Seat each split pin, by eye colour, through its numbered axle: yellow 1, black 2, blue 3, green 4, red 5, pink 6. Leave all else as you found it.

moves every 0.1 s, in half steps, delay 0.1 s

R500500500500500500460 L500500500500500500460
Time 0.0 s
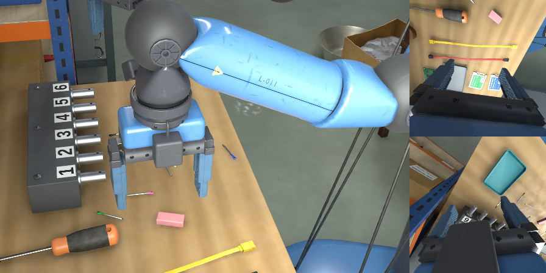C539 R464643501498600500585501448094e541609506 L491634384499600500596500526094e566600398

R505502491499496499460 L500498497503500503460
R511508478494488498460 L498496496508498509460
R524518455489472498500 L497498489518496522500
R537530428483458495460 L495502482529494534500
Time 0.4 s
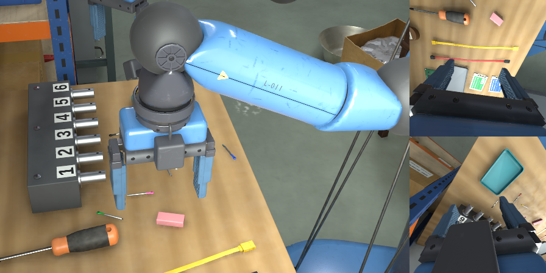C539 R465645498500600496589499454082e541610506 L491634384494600505596504527091e567601397

R546538410477448496460 L494506476536490540460
R550542405474446496464 L493510475541486542460
R550542405472448499500 L492510476539484537470
R550544405470448500500 L493510481533484529500
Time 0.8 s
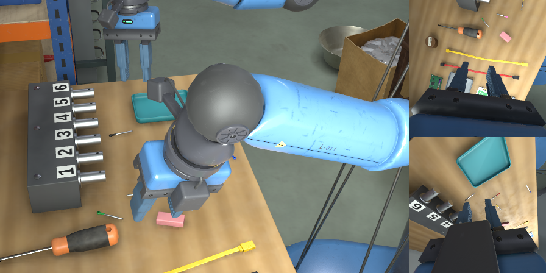C539 R475654478507598481599491493025e547612503 L489636378465589530589522539033e579607392

R547546408470452500500 L495508488525488520500
R546550410470456503500 L497504492516492512500
R539548420473464503500 L498502496509494505500
R533542436479474503500
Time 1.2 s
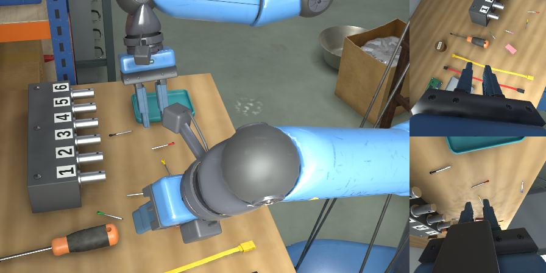C539 R485664458516592464595496530024e553614501 L488637376451577540582526551024e585610390

R523532456485484502500
R513524477492492500500
R504514490
hold
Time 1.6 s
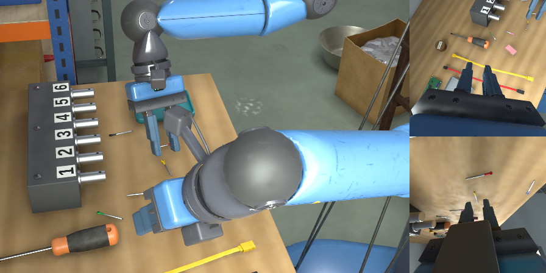C539 R490671449519588457592499540024e554614500 L488637376450577541582526551024e586610390

hold
hold
hold
R499512501500502500490
R496524502
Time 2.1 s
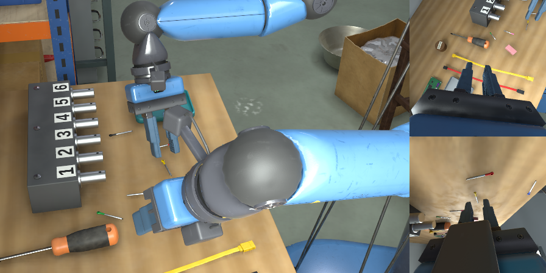C539 R489672449519588457592500540024e554614500 L488637376450577541582526551024e586610390

R497522500
R500514500
R500510500
R500506500
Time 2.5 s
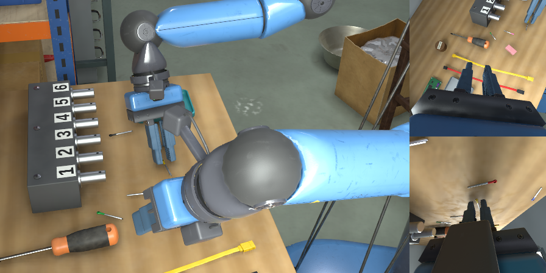C539 R489676449519588457592499539014e553614500 L488637376450577541582526551024e586610390

R500502500
hold
R501502501500500500486
hold
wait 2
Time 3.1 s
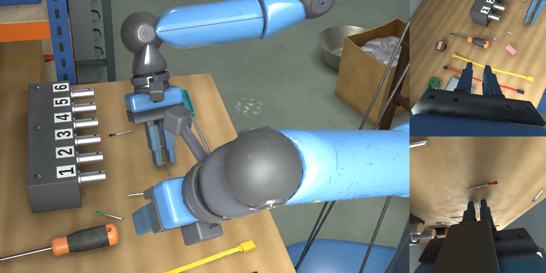C539 R489677449518588457592500539014e553614500 L488637376450577541582526551024e586610390

hold
hold
R500496500
R501488501
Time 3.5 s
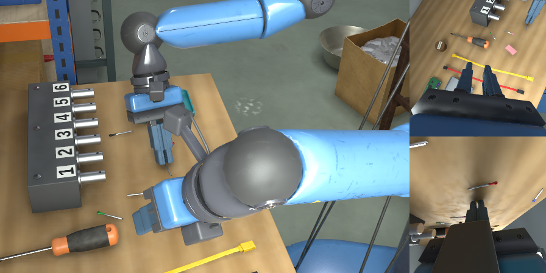C539 R489676449519588457592500539004e553614500 L488637376450577541582526551024e586610390

R500476500
R500468500
R501472499
R501486499
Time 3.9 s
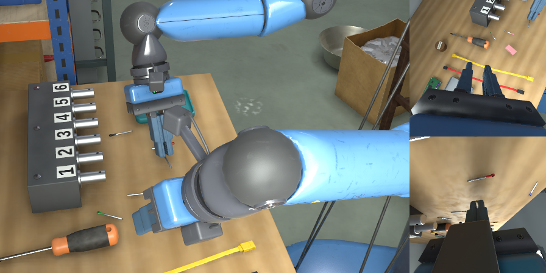C539 R489671449518588457592500539004e554614500 L488637376450577541582526551024e586610390

hold
hold
R497486497496496507500
R493470493493492517500
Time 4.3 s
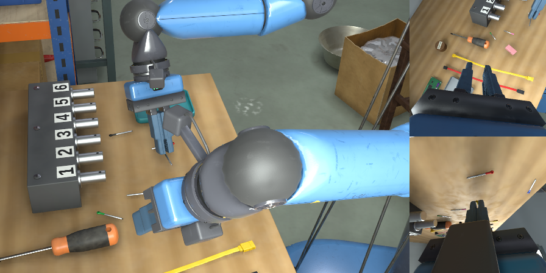C539 R489670449518588457592500540004e554614500 L488637376450577541582526551024e586610390

R483458483488484540500
R474452472485478562500
R468456466489476576500
R467464465493476580500
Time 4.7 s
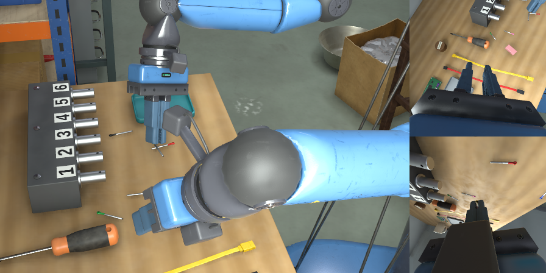C539 R484661445493586450579536550004e561616502 L488637376450577541582526551024e586610390

R465472467503476581500
R466480469512476580500
R467484471521474578500
R470488473530474575500
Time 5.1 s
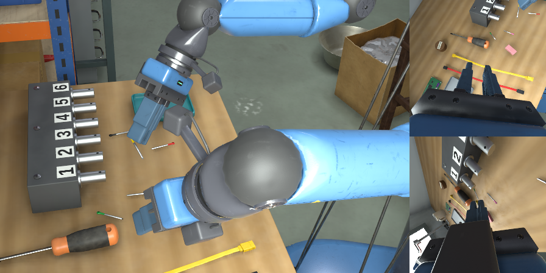C539 R477655438453573450535568565004e573618505 L488637376450577541582526551024e586610390

R470492476539472570500
R470496479546472565500
R469496481552472559500
R472498483556474555500
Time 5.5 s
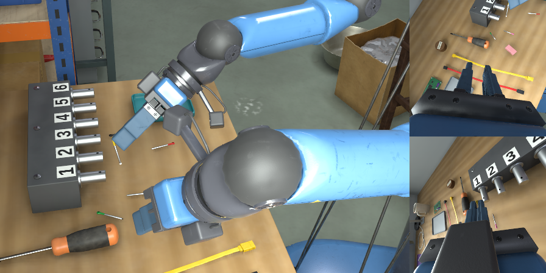C539 R470653433429557457486548587004e576618505 L488637376450577541582526551024e586610390

R477502487552478544500
R481506491543482533500
R488508495530488521500
R496510499518494510500
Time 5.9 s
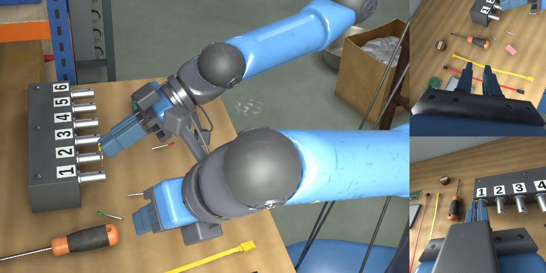C539 R465654430420548464463506593004e573618502 L488637376450577541582526551024e586610390

R497506500507498504500
hold
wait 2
R501500499
R501502499
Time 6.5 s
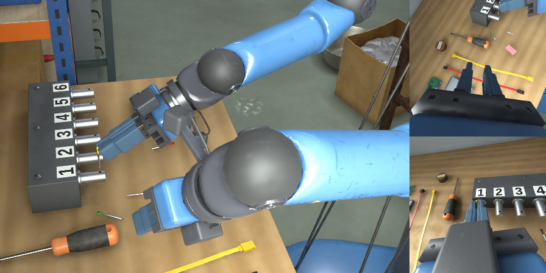C539 R464655430419547465461500592004e572618502 L488637376450577541582526551024e586610390

R501504499
R500508500
R500510500
R501510501
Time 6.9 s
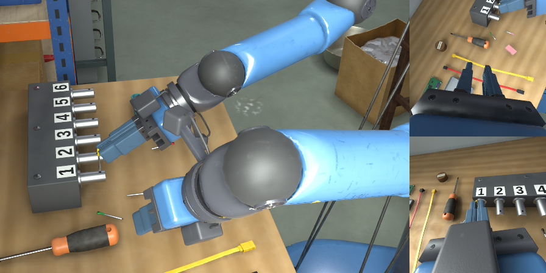C539 R464656429419547465461500592004e572618501 L488637376450577541582526551024e586610390

R501508501
R500508500
R499506501
hold
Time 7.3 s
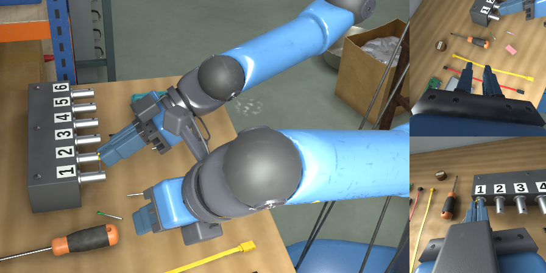C539 R464658430419547465461500592004e572618501 L488637376450577541582526551024e586610390

R501502501
hold
hold
R500506500502500494500
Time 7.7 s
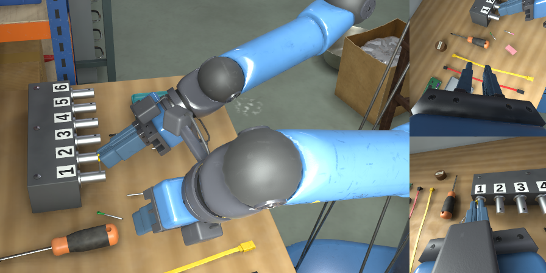C539 R464659430419547465461500592004e572618501 L488637376450577541582526551024e586610390

R501514501506500487500
R501520501512500471500
R503522503519500458500
R504516501523500451500
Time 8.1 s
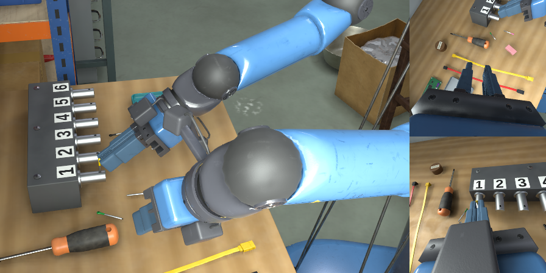C539 R464662430425558468461500592004e569617500 L488637376450577541582526551024e586610390

R504514501522500448510
R503508500517500459500
R503502500510500477500
R503500500505500488500
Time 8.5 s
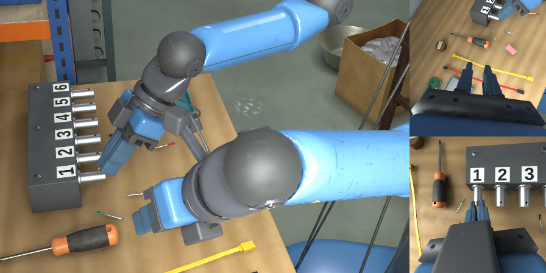C539 R465665430450584479461500592014e558614491 L488637376450577541582526551024e586610390

R501498501
hold
hold
hold
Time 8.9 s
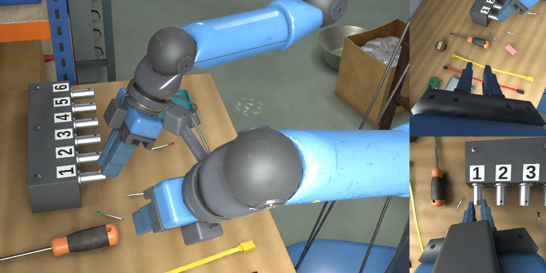C539 R465665430454587481461500592014e556613490 L488637376450577541582526551024e586610390

hold
R500486506499500499500
R500474518500502497500
R497470551502502491500 L500498500
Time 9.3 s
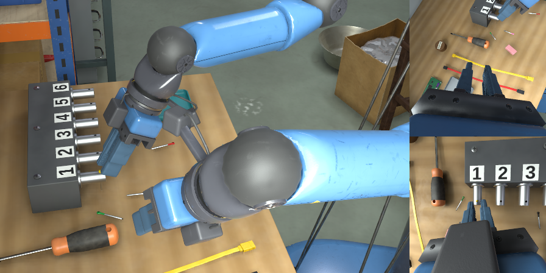C539 R465664431455587480461501592014e556613490 L488637376450577541582526551024e586610390

R496474582505504486510
R496490601507504483500
R496510609509502481500
R496528606509502481500
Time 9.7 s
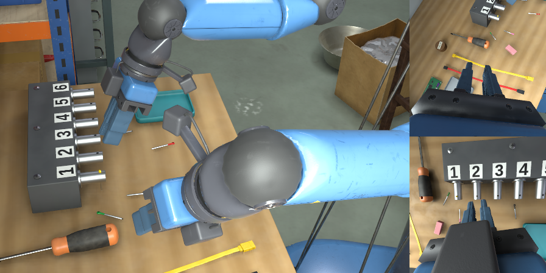C539 R465659447463591484463501593014e556614495 L488637376450577541582526551024e586610389

R496540595509504484500
R497550572506504487500
R498550547504502493500
R499540526503500497500
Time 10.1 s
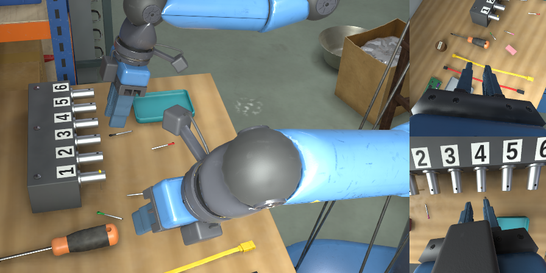C539 R464668467474596490465501594024e555614500 L488637376450577541582526551024e586610389

R501526511
R500510503
hold
hold
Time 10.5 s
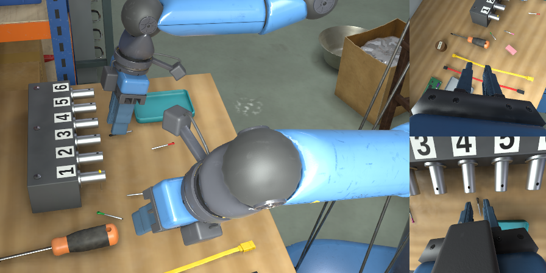C539 R464674471476597491465500594024e555614500 L488637376450577541582526551024e586610389

R501500499
hold
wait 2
R499504499500500500490
R499508499
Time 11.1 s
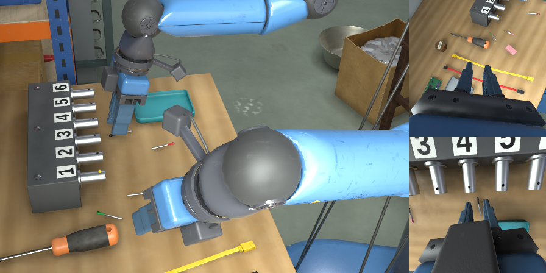C539 R464674470476597491465500594024e555614500 L488637376450577541582526551024e586610389

R497510500
R500512500
R500510500
R500506500
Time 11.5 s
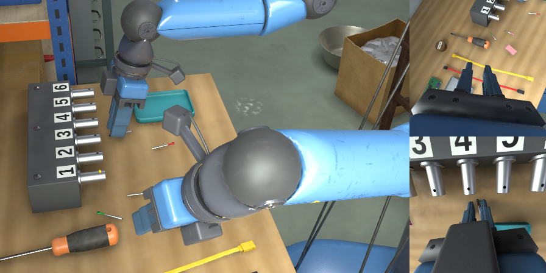C539 R464676470476597491465500594014e554614500 L488637376450577541582526551024e586610389

hold
hold
R500500500500500500486
hold
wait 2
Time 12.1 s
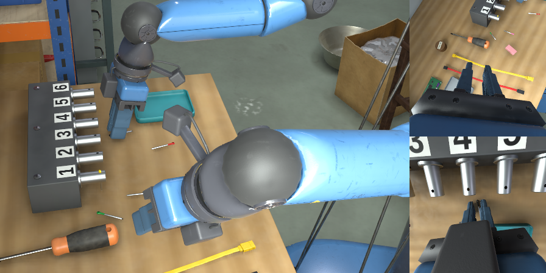C539 R464677470476597491465500594014e554614500 L488637376450577541582526551024e586610389

hold
hold
R500496500
R501488501
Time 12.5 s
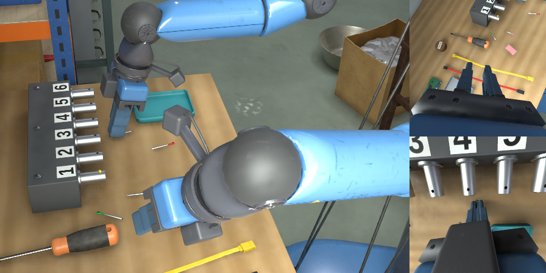C539 R464677470476597491465500594002e554614500 L488637376450577541582526551024e586610389

R501476501
R500468500
R500472500
R500486500
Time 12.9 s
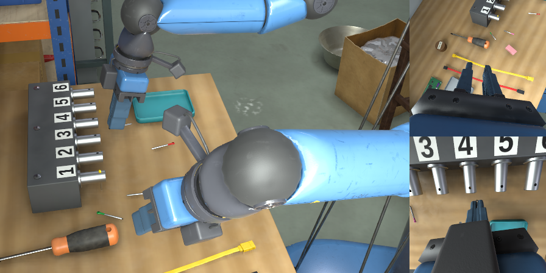C539 R464672470476597491465500594002e554614500 L488637376450577541582526551024e586610389

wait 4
R500498500
hold
hold
hold
R503494497501510499500
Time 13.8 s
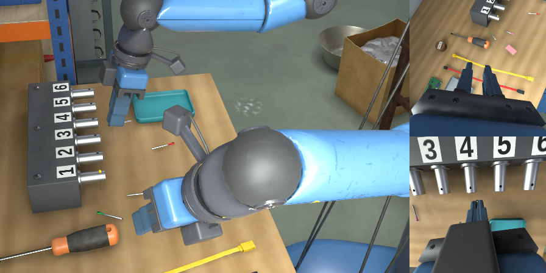C539 R464671470476597491465500594002e554614500 L488637376450577541582526551024e586610389

R507490493501524499500
R512492484500548497500
R517496478501570496500
R518500473501582496500
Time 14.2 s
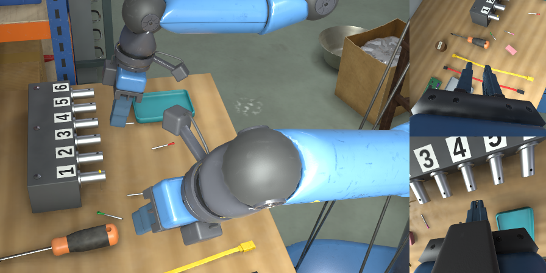C539 R466669468476597498492500600002e554614499 L488637376450577541582526551024e586610389

R518504471500588497500
R515508471500590497500
R514510472500590500500
R513512474501592501500
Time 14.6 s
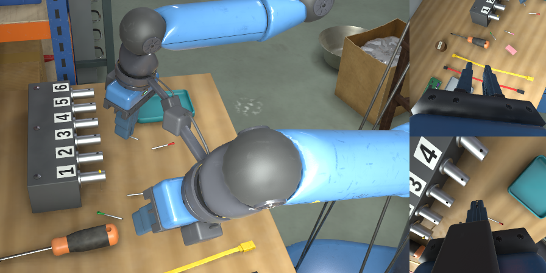C539 R469671461482597513556499583002e551612493 L488637376450577541582526551024e586610389

R510514477501590501500
R507516480503576503500
R506518484502560504500
R504518490500540503500
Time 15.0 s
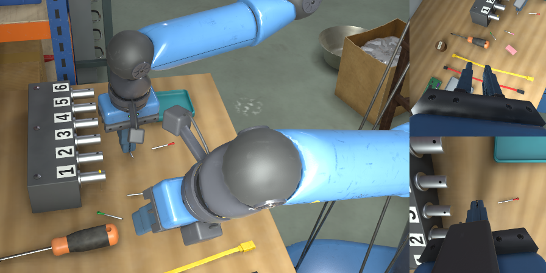C539 R471674456492597524594499535002e544607486 L488637376450577541582526551024e586610389

R504516496500522500500
R501510499
R500508500
hold
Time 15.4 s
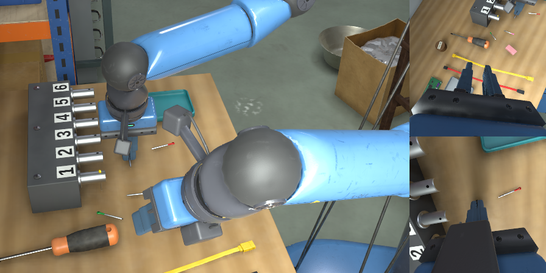C539 R472677455495597525598500520002e541605483 L488637376450577541582526551024e586610389

R501504501500500500500
hold
hold
R500500500
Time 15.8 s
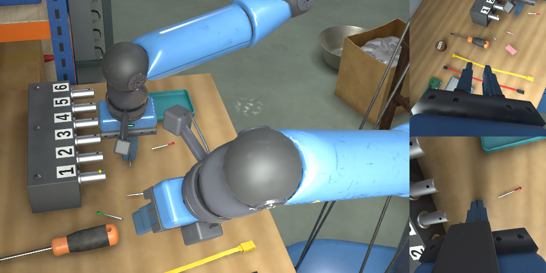C539 R472677455495597525598500520002e541605483 L488637376450577541582526551024e586610389

hold
hold
hold
R500500500500500500512
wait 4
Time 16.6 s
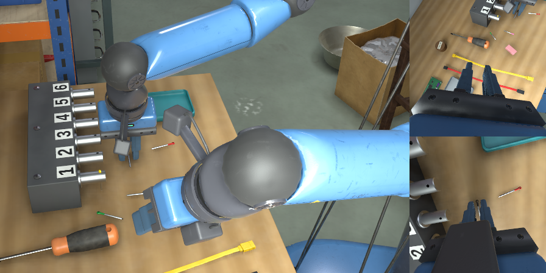C539 R472677455495597525598500520014e540605483 L488637376450577541582526551024e586610389

R501494501499500501500
R501486501496502504500
R501476501485500508500
R500468500472496513510
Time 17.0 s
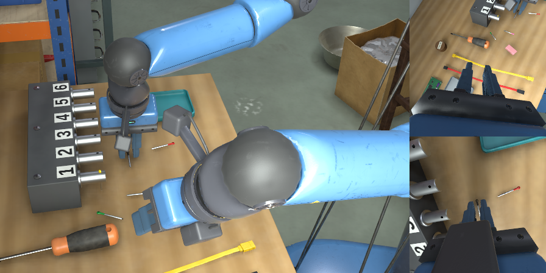C539 R472675455493597522598503520014e542606484 L488637376450577541582526551024e586610389

R500470500454494513500
R500474500438494509500
R501484501435494495500
R500496500438494477500
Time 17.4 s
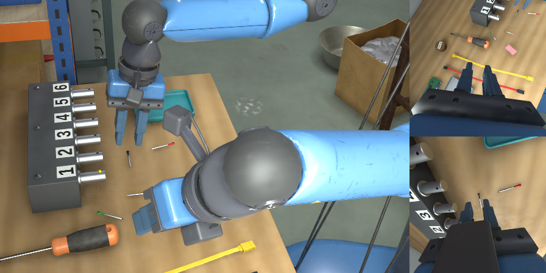C539 R472669455486598485597517519024e553613495 L488637376450577541582526551024e586610389

R499506499453494469500
R499514499471494472500
R499516499486496480500
R500512500495500488500
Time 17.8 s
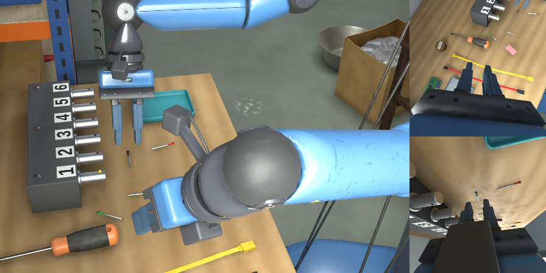C539 R472671455506589455598503520024e547612500 L488637376450577541582526551024e586610389

R501506501
hold
R500500500500500500500
R500500500
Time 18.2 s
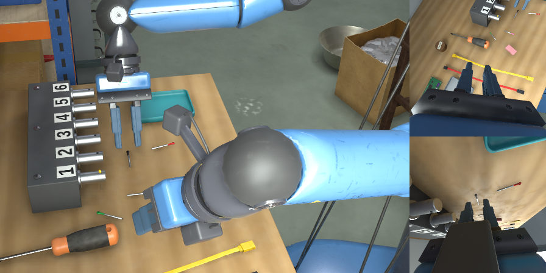C539 R472672455509588454598500520024e544610500 L488637376450577541582526551024e586610389

R500500500500500500490
R499506499
R499514499500502500500
R499516499
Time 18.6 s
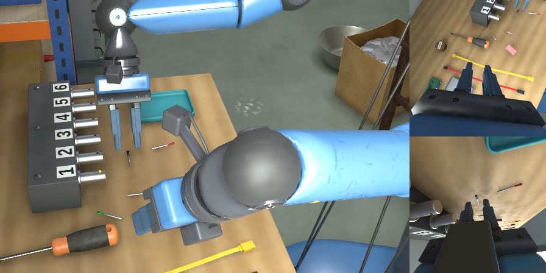C539 R471674455509588454598500520021e543610500 L488637376450577541582526551024e586610389

R500514500
R500510500
R500506500
R500502500
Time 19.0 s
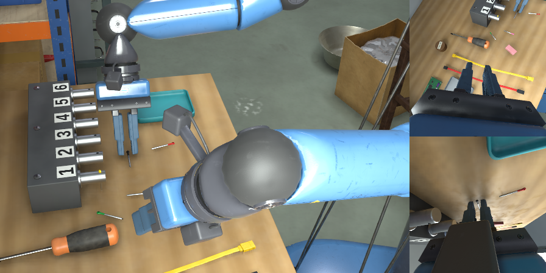C539 R471677455509588454598500519014e543610500 L488637376450577541582526551024e586610389

hold
R501502501500500500486
hold
hold
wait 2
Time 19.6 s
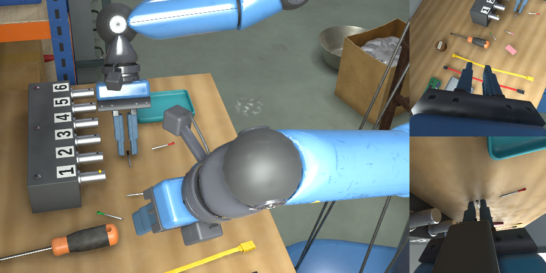C539 R471677455509588454598500519006e543610500 L488637376450577541582526551024e586610389

hold
R501500499
R500494500
R500486500
R500474500
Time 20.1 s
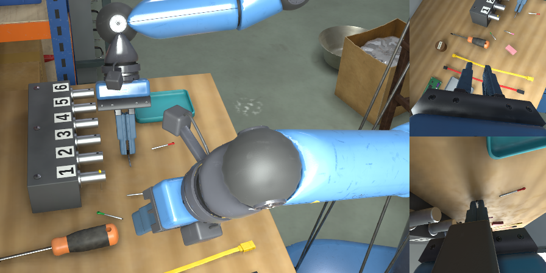C539 R471676455509588454598500519004e543610500 L488637376450577541582526551024e586610389

R500466500
R500474500
hold
hold
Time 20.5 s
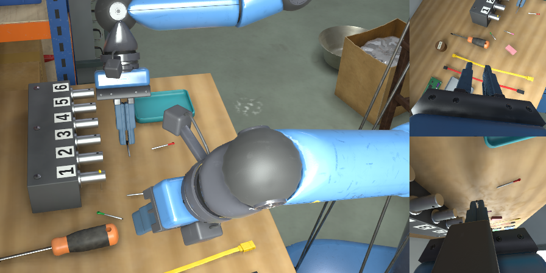C539 R471670455509588454598500519004e544610500 L488637376450577541582526551024e586610389

R500486497499496507500
R500472494497488519500
R497460489494476540500
R495454482492466560500
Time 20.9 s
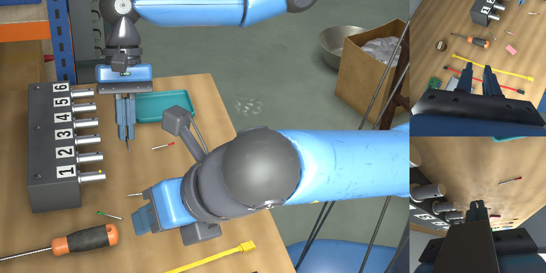C539 R471666454503588453596511525004e546611500 L488637376450577541582526551024e586610389

R493458478497464572500
R492464476502464579500
R489472477510466582500
R487478478519468578500
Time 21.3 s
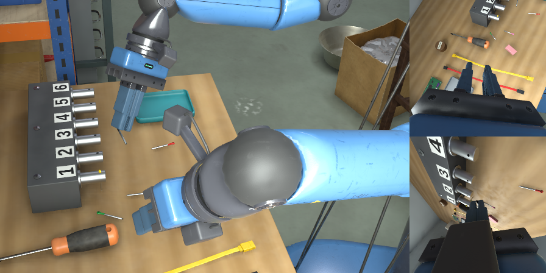C539 R469657449468580449566557549004e562616503 L488637376450577541582526551024e586610389

R486482480527468575500 L500500500
R485486481535468574500
R485490484542468570500
R485494487548468564500
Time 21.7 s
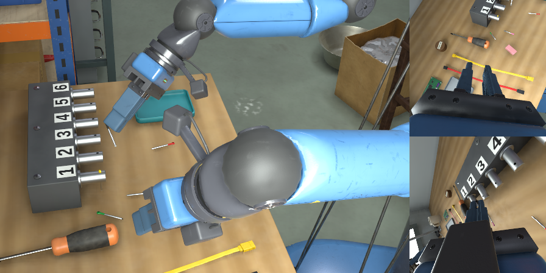C539 R466654445438564455513564575004e573618506 L488637376450577541582526551024e586610389

R487496488554468559500
R487498491557470556500
R487502494552474544500
R491504495543480533500
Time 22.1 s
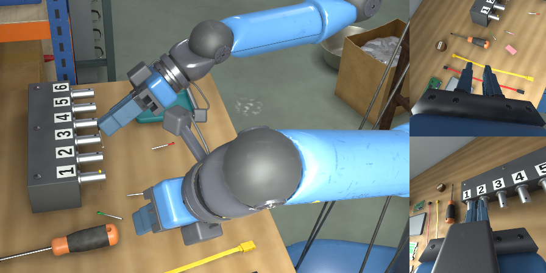C539 R463653442423551462471524593004e576618506 L488637376450577541582526551024e586610389

R494508498530488521500
R496510499518494510500
R499504499509496505500
hold
